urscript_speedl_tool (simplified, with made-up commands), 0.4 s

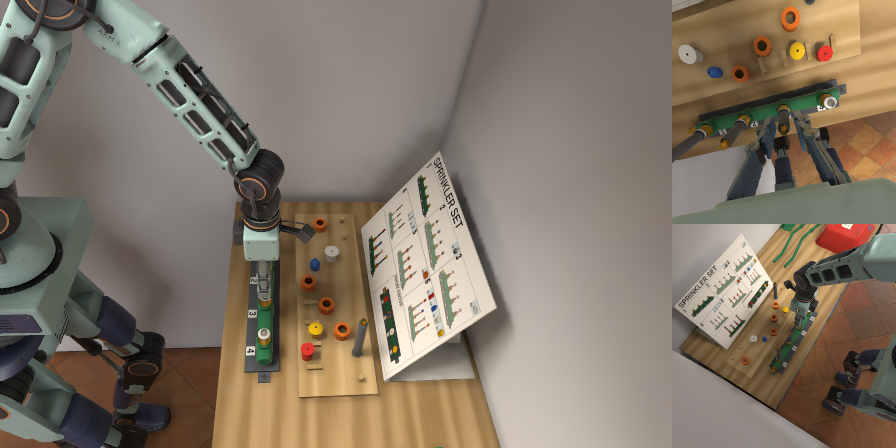R -85 786 581, 0 100 0, 8 0 -100, 32. Base. Camera 912, 6 72 69, 100 -8 0

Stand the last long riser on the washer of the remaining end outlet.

speedl(in_tool([0.000, 0.000, -0.058, 0.00, 0.00, 0.00]), a=5)
rq_move(197)
set_base([0.000, 0.000, 0.000])
